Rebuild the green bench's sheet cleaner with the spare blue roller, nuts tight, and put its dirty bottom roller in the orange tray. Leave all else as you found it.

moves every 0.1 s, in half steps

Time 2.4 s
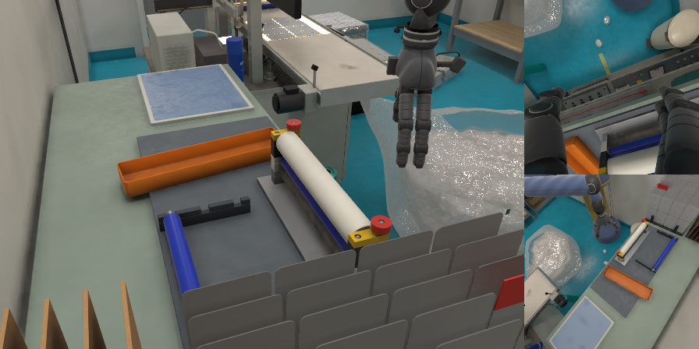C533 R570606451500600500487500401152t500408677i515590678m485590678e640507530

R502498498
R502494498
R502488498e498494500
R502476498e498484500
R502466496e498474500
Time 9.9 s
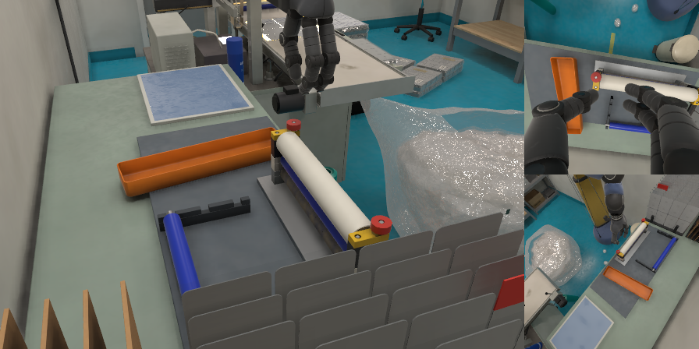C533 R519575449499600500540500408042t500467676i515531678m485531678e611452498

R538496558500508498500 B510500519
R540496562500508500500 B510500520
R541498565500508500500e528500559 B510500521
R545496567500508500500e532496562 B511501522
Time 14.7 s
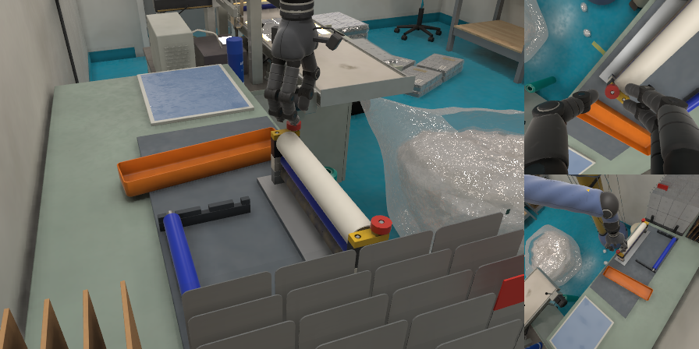C533 R516597459501600500443501418042t500467676i515531678m485531678e587477532

R502538504500516502500e498518500
R504524500e500516502
R504508498e502510504
hold
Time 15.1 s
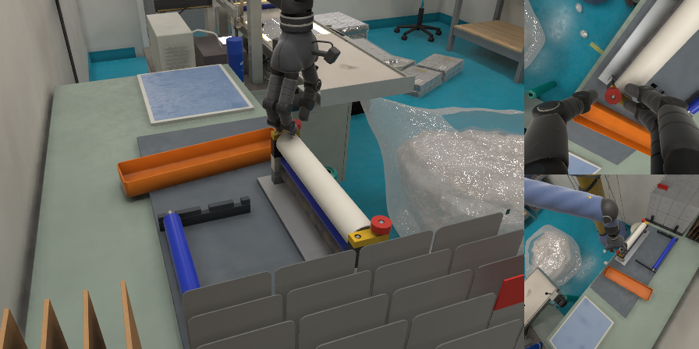C533 R516601460500600500440500420042t500467676i515530677m485531678e587479532

hold
Ri500502501
Rt500504500i500498501m500496500
R502498500500498500500t500511500i500490501m500488500
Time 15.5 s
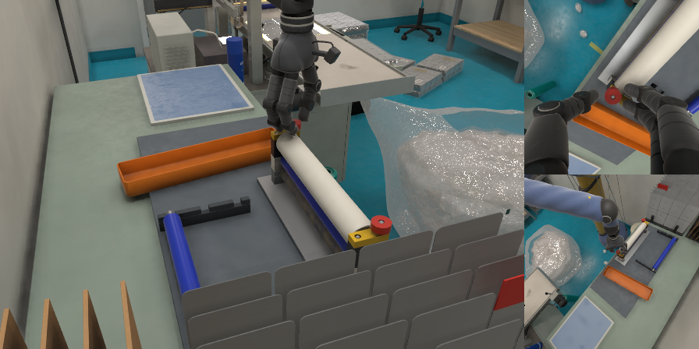C533 R516601460500600500440500420038t500469676i515529677m485529678e587479532

R502496498500496502500t500511500i500490501m500488500
R502496498502494502500t500511500i500490500m500489500
R504494498502492500500t500503499i500498499m500497499
R504494498500492500500t500506498i500497499m500496498
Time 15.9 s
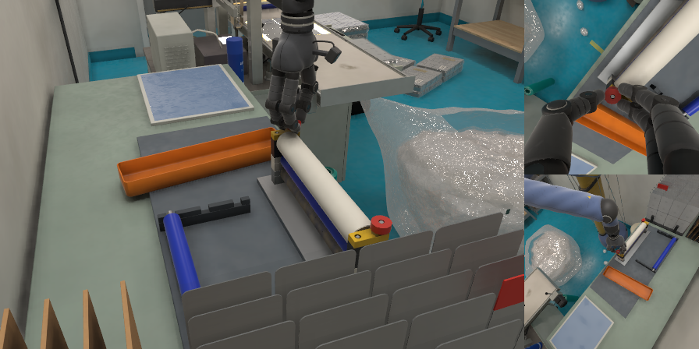C533 R516601460499600500443500418021t500477677i515520678m485521678e587479532

R504496498500494500500t500510495i500494497m500492496
R504496500500490500500
R502494498500480500500t500511496i500493498m500491497
R502494498500462500500
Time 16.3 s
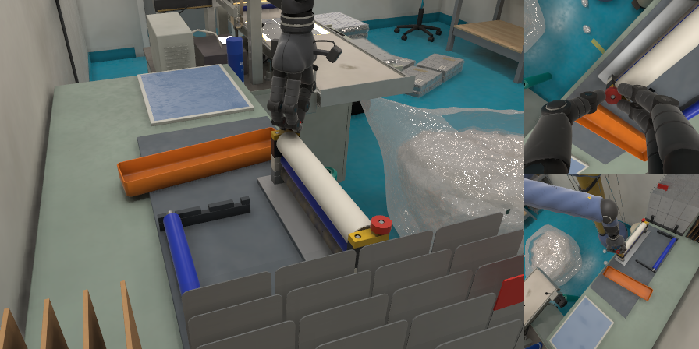C533 R516602460500600500453500412019t500478676i515519677m485520678e587479532

R502494498500442500500
R502494498502422500500
R502494498502410502500
R502494498500406502500e500496498
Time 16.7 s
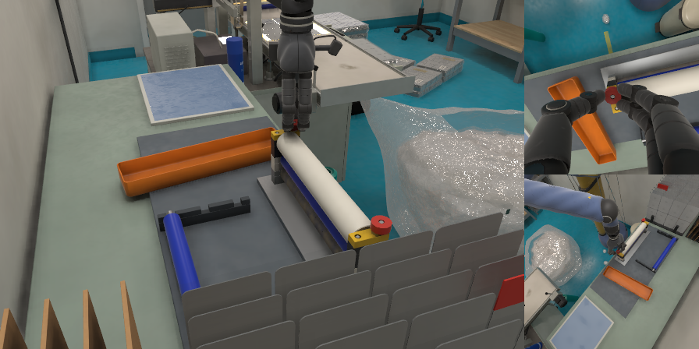C533 R516601460499600500510500400018t500478676i515519677m485519677e587480532

R502494498500404500500
R502494498502404500500
R502494498502406500500
R504494498500406500500
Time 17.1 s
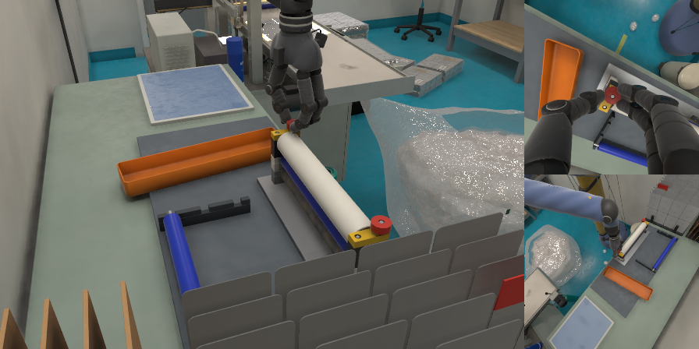C533 R516601460499600500566500425018t500478676i515519677m485519677e587479532

R504494498500406500500
R504494498502404500500e498496496
R504494498502404500500
R504494496500404500500
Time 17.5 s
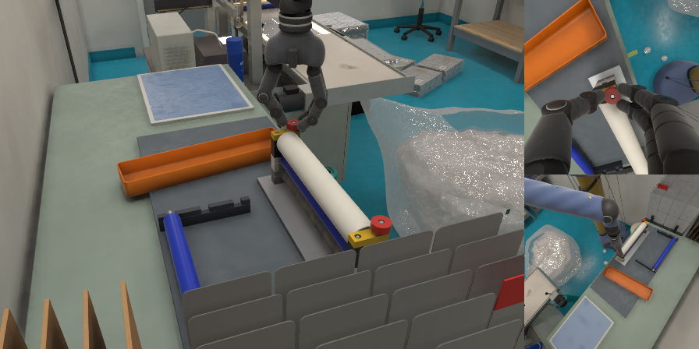C533 R516601459500600500600500494018t500478676i515518677m485519678e587479532

R504494498500406500500e498492496
R504494498500404502500
R504494498502402502500
R504494498502402500500
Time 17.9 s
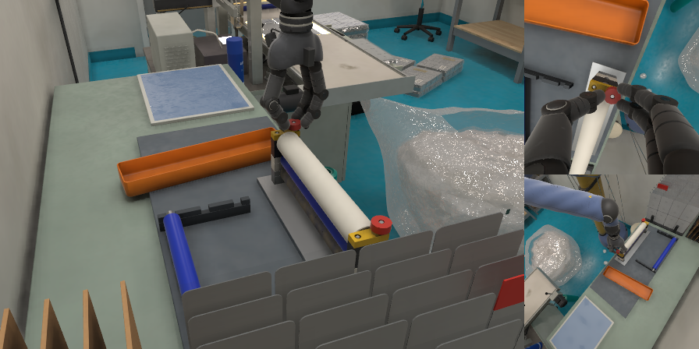C533 R516601459499600500584501554018t500478676i515518677m485519678e587478532

R504494498500404500500
R506494499500404500500
R506494499500404500500e498498498
R506494501502404500500
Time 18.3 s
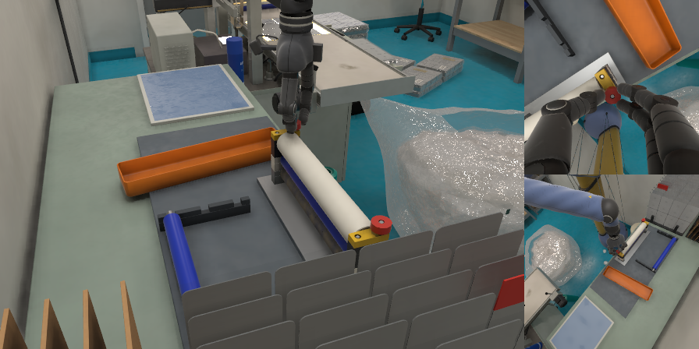C533 R516601459500600500520500598018t500478676i515518677m485519678e587478532

R506494501502406500500
R506494501500406500500e500496498
R504496500500412500500
R504494500500424500500
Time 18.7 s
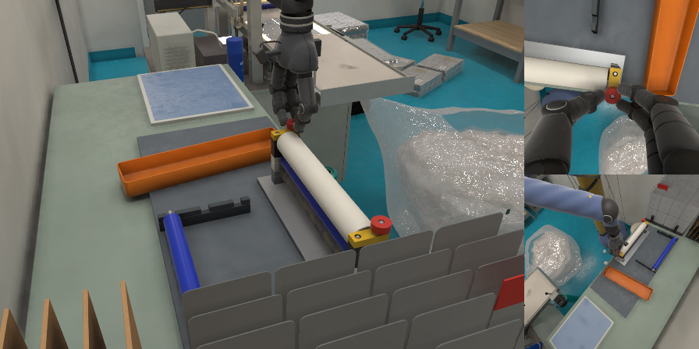C533 R516601459500600500455500590018t500478676i515518677m485519677e587478532

R504494500500448500500
R504496500500476500500
hold
hold
Rt500509497i500496498m500494498
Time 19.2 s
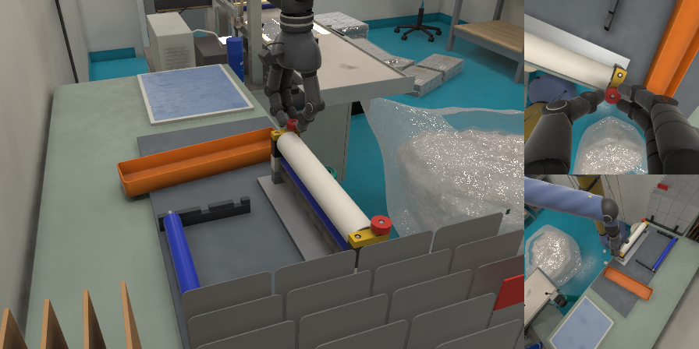C533 R516601459500600500441500581018t500478676i515518677m485519677e587478532

R504496500500506500500t500503499i500499499m500498499
R504496500500508500500t500499500i500501500m500501500
R502496500500514500500t500498500i500502500m500502500
R502496498500530500500t500497500i500503500m500503500
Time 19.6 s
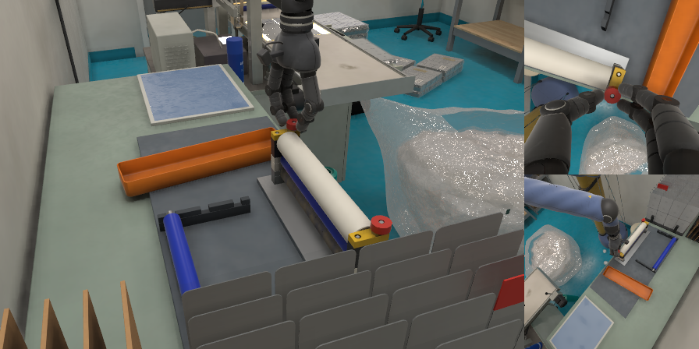C533 R516601459500600499448500585022t500476676i515520677m485521678e587478532

R502498498500548500500t500497500i500503500m500504500e498512502
R502498498500558500500m500503500
R504498500500562500500i500503500m500503500
R502494498500562502500i500503500
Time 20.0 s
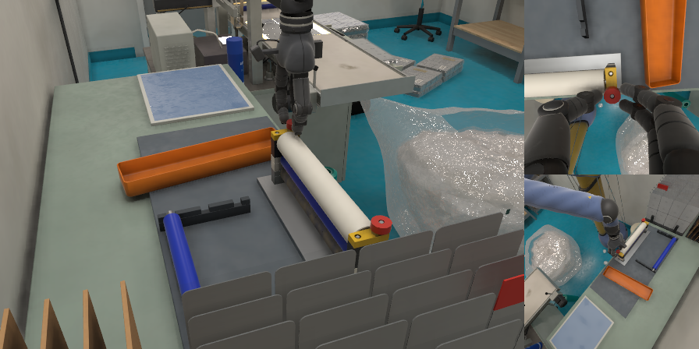C533 R516601459500600499487501599028t500473676i515524677m485525678e587480532

R502496498500566500500
R502496498500578500500
R500498500500592500500
R502498500500598500500
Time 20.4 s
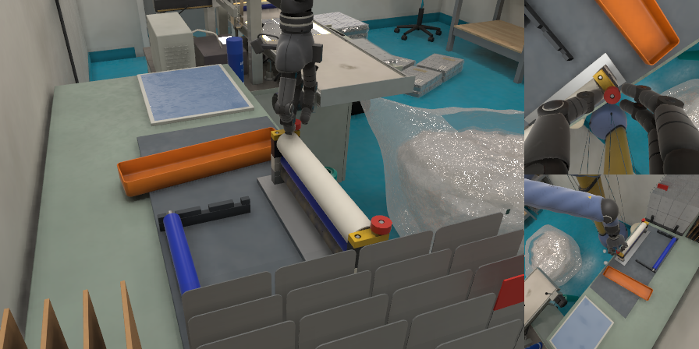C533 R516601459499600500546501589030t500473676i515525677m485525678e587480532

R502496500500600500500t500499500
R504498500500598500500
R502496498500596500500e500498498
R504496498500598500500
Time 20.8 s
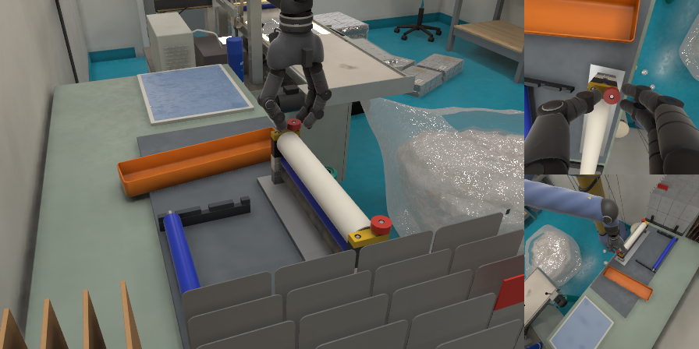C533 R516601459499600500590501544030t500472676i515525677m485525678e587481532

R502496498500600500500
R504496500500598500500
R504496500498598500500
R504496500498596500500
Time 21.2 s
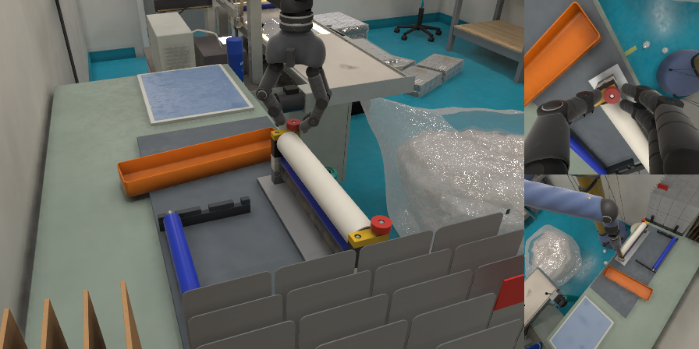C533 R516601459499600499593500464031t500472676i515525677m485525678e588481533

R504498500500598500500
R502496500500598500500
R504496498500598500500
R504496498500598500500
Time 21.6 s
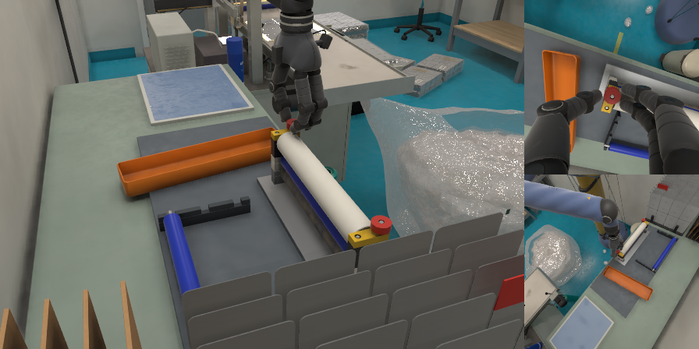C533 R516601460499600500545500411031t500472676i515525677m485525678e588482533

R504496498500596500500
R504496500498596500500
R504498500498598500500
R504498498500598500500
